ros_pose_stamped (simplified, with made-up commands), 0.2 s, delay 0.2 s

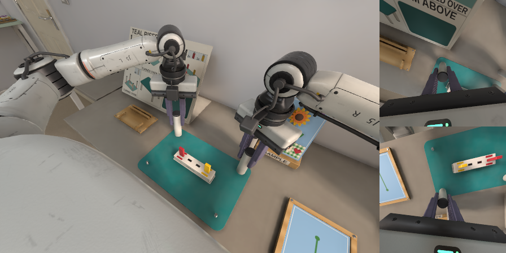R 423 56 75, 0 0 -100, 36 93 0, 27. L 424 316 74, 0 0 -100, 53 -85 0, 27. Base. Camera 134 47 462, 55 41 -73, 59 -81 0
right_pose: {position: {x: 0.4228, y: 0.0560, z: 0.0751}, orientation: {x: -0.185, y: -0.983, z: 0.000, w: 0.002}}
right_gripper: {position: 0.0272}
left_pose: {position: {x: 0.4238, y: 0.3159, z: 0.0735}, orientation: {x: -0.962, y: -0.275, z: 0.001, w: 0.000}}
left_gripper: {position: 0.0272}
base: {forward: 0.0000, left: 0.0000, turn_left: 0.000}

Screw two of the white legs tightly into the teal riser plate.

right_pose: {position: {x: 0.4234, y: 0.0551, z: 0.0751}, orientation: {x: -0.564, y: -0.826, z: 0.000, w: 0.001}}
right_gripper: {position: 0.0222}
left_pose: {position: {x: 0.4238, y: 0.3159, z: 0.0735}, orientation: {x: -0.991, y: 0.131, z: 0.000, w: 0.000}}
left_gripper: {position: 0.0224}
